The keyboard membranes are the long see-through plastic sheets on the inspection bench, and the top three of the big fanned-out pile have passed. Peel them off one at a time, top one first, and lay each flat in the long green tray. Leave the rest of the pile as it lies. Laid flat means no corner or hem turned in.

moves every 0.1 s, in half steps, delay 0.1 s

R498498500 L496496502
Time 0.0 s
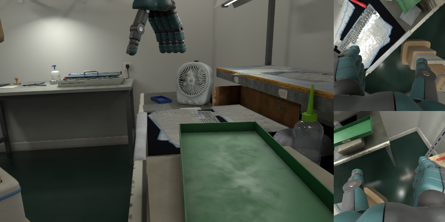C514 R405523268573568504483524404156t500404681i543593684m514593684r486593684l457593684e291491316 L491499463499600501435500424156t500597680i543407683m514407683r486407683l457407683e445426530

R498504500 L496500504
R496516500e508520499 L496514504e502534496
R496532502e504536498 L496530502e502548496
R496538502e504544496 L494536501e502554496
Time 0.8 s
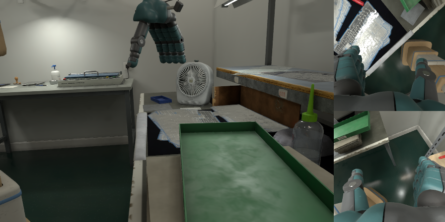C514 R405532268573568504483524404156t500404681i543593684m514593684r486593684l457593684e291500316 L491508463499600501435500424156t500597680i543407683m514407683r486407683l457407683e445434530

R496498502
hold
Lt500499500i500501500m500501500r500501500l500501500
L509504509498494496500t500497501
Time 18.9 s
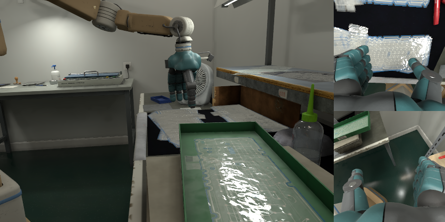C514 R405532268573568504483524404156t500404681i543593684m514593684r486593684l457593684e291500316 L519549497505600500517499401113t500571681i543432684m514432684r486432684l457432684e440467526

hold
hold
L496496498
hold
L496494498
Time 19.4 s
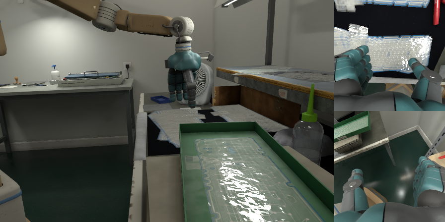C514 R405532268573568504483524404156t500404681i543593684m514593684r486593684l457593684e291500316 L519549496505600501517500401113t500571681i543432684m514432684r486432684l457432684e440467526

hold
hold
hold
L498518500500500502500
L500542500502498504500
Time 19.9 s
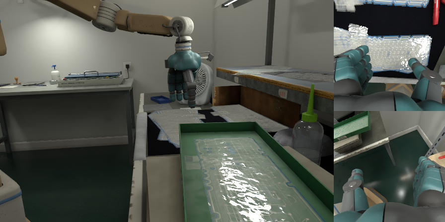C514 R405532268573568504483524404156t500404681i543593684m514593684r486593684l457593684e291500316 L519548496505600501517500401113t500571681i543432684m514432684r486432684l457432684e440467526

L500562496501498506500
L500566496501498506500
L496560496
L496548498500498500500
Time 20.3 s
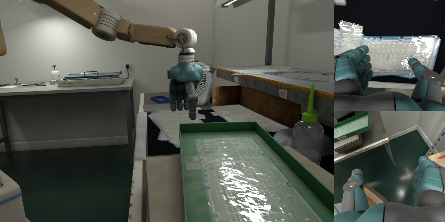C514 R405532268573568504483524404156t500404681i543593684m514593684r486593684l457593684e291500316 L520561496500600501518501402113t500571681i543432684m514432684r486432684l457432684e441477517

L496534500500500500500
L496522500
L498508498
hold
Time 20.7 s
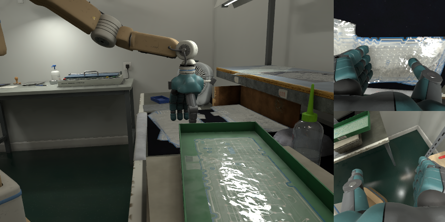C514 R405532268573568504483524404156t500404681i543593684m514593684r486593684l457593684e291500316 L519570496499600501518501402114t500571681i543432684m514432684r486432684l457432684e442482512

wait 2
Lt500501499
L496498500t500499500i500502500m500502500r500502500l500502500
Lt500493500i500508500m500508500r500508500l500508500
Lt500488500i500512500m500512500r500512500l500512500
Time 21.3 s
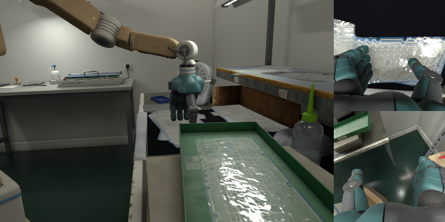C514 R405532268573568504483524404156t500404681i543593684m514593684r486593684l457593684e291500316 L519570496500600501518501402113t500571680i543432684m514432684r486432684l457432684e442483512

Lt500488500i500512500m500512500r500512500l500512500
Lt500488500i500512500m500512500r500512500l500512500
Lt500488500i500512500m500512500r500512500l500512500
Lt500488500i500512500m500512500r500512500l500512500
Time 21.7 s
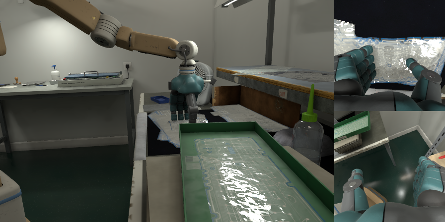C514 R405532268573568504483524404156t500404681i543593684m514593684r486593684l457593684e291500316 L519570495500600501518501402091t500562680i543445684m514445684r486445684l457445684e442482512

Lt500488500i500512500m500512500r500512500l500512500
Lt500488500i500512500m500512500r500512500l500512500
Lt500488500i500511500m500511500r500511500l500511500
Lt500488500i500505500m500505500r500505500l500505500
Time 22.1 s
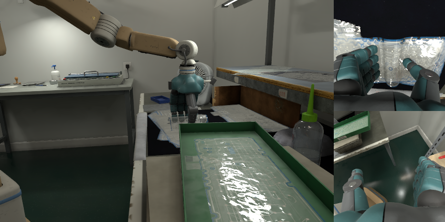C514 R405532268573568504483524404156t500404681i543593684m514593684r486593684l457593684e291500316 L519570495500600501518501402069t500553680i543458684m514458684r486458684l457458684e442482512

Lt500499500i500501500m500501500r500501500l500501500
Lt500489499i500505499m500505499r500505499l500505499
Lt500479496i500510498m500510498r500510498l500510498
Lt500472493i500513497m500513497r500513497l500513497
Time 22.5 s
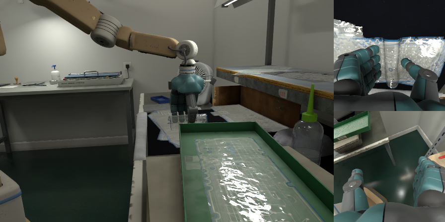C514 R405532268573568504483524404156t500404681i543593684m514593684r486593684l457593684e291500316 L519570495500600501518501402058t500547680i543463683m514463683r486463683l457463683e442482512

Lt500474493i500513497m500513497r500513497l500513497
Lt500483496i500510499m500510499r500510499l500510499
Lt500494500
Lt500502503i500503501m500503501r500503501l500503501
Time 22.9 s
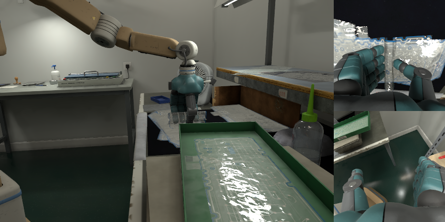C514 R405532268573568504483524404156t500404681i543593684m514593684r486593684l457593684e291500316 L519570496500600501518501402023t500524675i543475681m514475681r486475681l457475681e442483512

Lt500505503i500502501m500502501r500502501l500502501
Lt500506503
Lt500505503i500501501m500501501r500501501l500501501
Lt500504502
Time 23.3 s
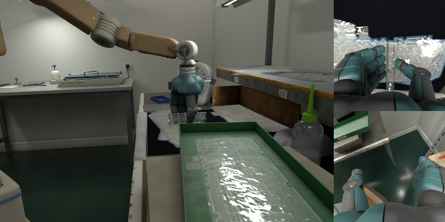C514 R405532268573568504483524404156t500404681i543593684m514593684r486593684l457593684e291500316 L519570496500600501518501402023t500527678i543478682m514478682r486478682l457478682e442483512

Lt500504502
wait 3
Lt500495499i500504500m500504500r500504500l500504500
L496500500t500486495i500508498m500508498r500508498l500508498
Lt500477491i500511496m500511496r500511496l500511496
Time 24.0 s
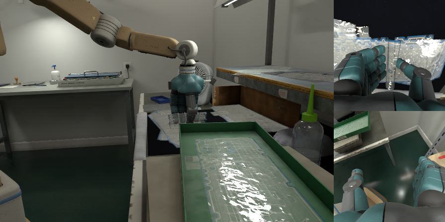C514 R405532268573568504483524404156t500404681i543593684m514593684r486593684l457593684e291500316 L519570496500600501518501402024t500529679i543479683m514479683r486479683l457479683e442482512

Lt500478492i500511497m500511497r500511497l500511497
L496496500i500508498m500508498r500508498l500508498
L496494500i500507499m500507499r500507499l500507499
L496494500t500490497i500508498m500508498r500508498l500508498
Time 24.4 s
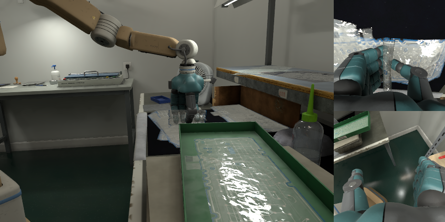C514 R405532268573568504483524404156t500404681i543593684m514593684r486593684l457593684e291500316 L519569496500600502518502402000t500513673i543487681m514487681r486487681l457487681e442482513

L496490500
L496488500t500490497i500507498m500507498r500507498l500507498
L496484500i500507498m500507498r500507498l500507498
L496474500t500489497i500508498m500508498r500508498l500508498
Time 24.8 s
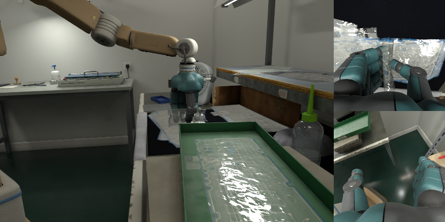C514 R405532268573568504483524404156t500404681i543593684m514593684r486593684l457593684e291500316 L519568496500600501518501402000t500513674i543489682m514489682r486489682l457489681e442481513

L496464500t500489496
L498452500t500488496i500508497m500508497r500508497l500508497
L499438494i500509497m500509497r500509497l500509497
L501422488
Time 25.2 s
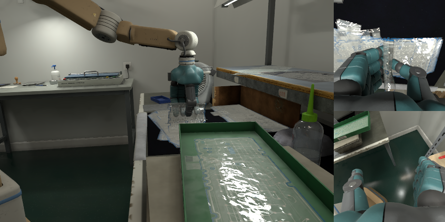C514 R405532268573568504483524404156t500404681i543593684m514593684r486593684l457593684e291500316 L519561495500600501518501402000t500513675i543489682m514489682r486489682l457490682e442478517

L502414484t500487495
L502410480500500500500i500509496m500509496r500509496l500509496
L503408474
L506414462498502496500
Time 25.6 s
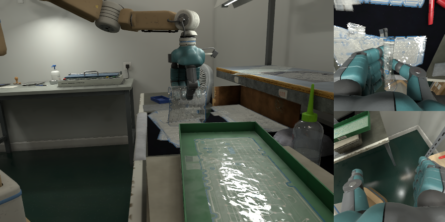C514 R405532268573568504483524404156t500404681i543593684m514593684r486593684l457593684e291500316 L521542491500600502518502402000t500513675i543490683m514490683r486490683l457490683e444468521

L510420447499506492500
L514430429497510490500
L517440415497512488500
L518452407498512486500
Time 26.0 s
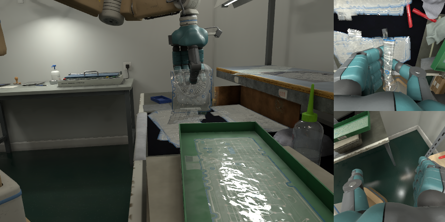C514 R405532268573568504483524404156t500404681i543593684m514593684r486593684l457593684e291500316 L524526478507600500513499401000t500513675i543490683m514490683r486490683l457490683e448462521

L519462401496514481500
L519468399496514481500
L519472401496514481500
L515476417496512485500
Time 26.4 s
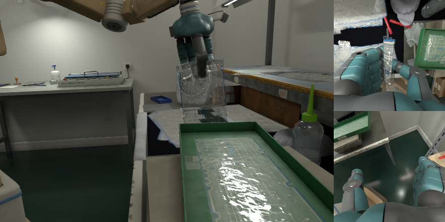C514 R405532268573568504483524404156t500404681i543593684m514593684r486593684l457593684e291500316 L529519457519598497503497400000t500513675i543490683m514490683r486490683l457490683e452468511

L511480441497508488500
L504486466499504492500
hold
hold
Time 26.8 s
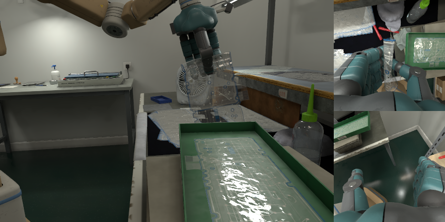C514 R405532268573568504483524404156t500404681i543593684m514593684r486593684l457593684e291500316 L532516445526597495497496400000t500513675i543490683m514490683r486490683l457490683e455474502

L498498504498502500500r500509496
hold
hold
hold
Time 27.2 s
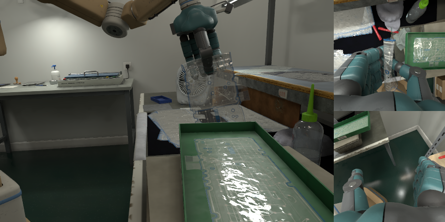C514 R405532268573568504483524404156t500404681i543593684m514593684r486593684l457593684e291500316 L532517445526596494496495400000t500513675i543490683m514490683r486490683l457490683e455473502

L496494500
hold
hold
hold
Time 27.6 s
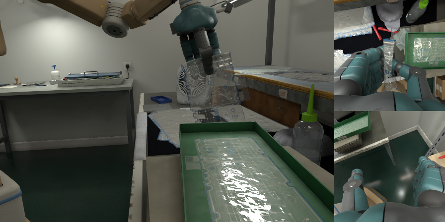C514 R405532268573568504483524404156t500404681i543593684m514593684r486593684l457593684e291500316 L532516445526596494496495400000t500513675i543490683m514490683r486490683l457490683e455473502

hold
hold
hold
hold
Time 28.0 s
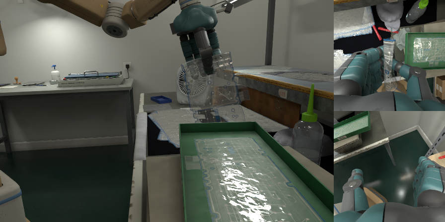C514 R405532268573568504483524404156t500404681i543593684m514593684r486593684l457593684e291500316 L532516445526596494496495400000t500513675i543490683m514490683r486490683l457490683e455473502

hold
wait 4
L497500473498502500500
L496502443494504501500
L495504417492504501500
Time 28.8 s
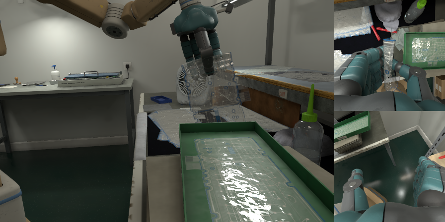C514 R405532268573568504483524404156t500404681i543593684m514593684r486593684l457593684e291500316 L532517442525596492495493400000t500513675i543490683m514490683r486490683l457490683e455474500

L496504405492506501500
L495506401492506501500
L495504401490506501500
L494506405490506501500
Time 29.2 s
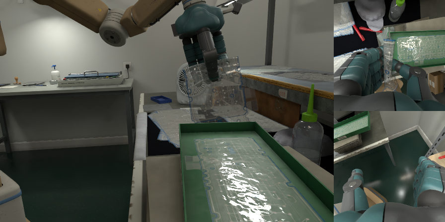C514 R405532268573568504483524404156t500404681i543593684m514593684r486593684l457593684e291500316 L532519421523596486492487401000t500513675i543490683m514490683r486490683l457490683e457481484

L496506405490506501500
L496506405488506501500
L496506407486504502500
L496508411485504504500
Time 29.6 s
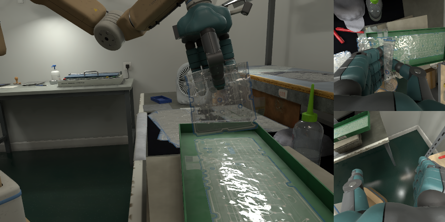C514 R405532268573568504483524404156t500404681i543593684m514593684r486593684l457593684e291500316 L531522400521595477488479403000t500513675i543490683m514490683r486490683l457490683e458485467

L496510413485504504500
L496510413485504504500
L496510413483502506500
L495510415483502506500
